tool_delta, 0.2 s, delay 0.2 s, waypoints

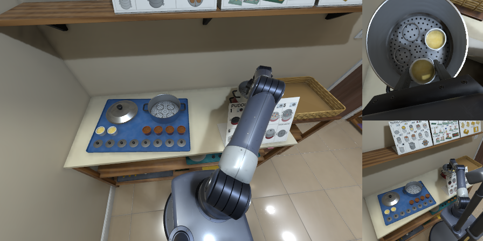R 496 661 689, 21 95 21, 69 1 -72, 58. Base. Head -6 54. Camera 1593, 0 81 58, 100 0 0

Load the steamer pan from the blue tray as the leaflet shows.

R486500544500500500491 B500499500 E500500
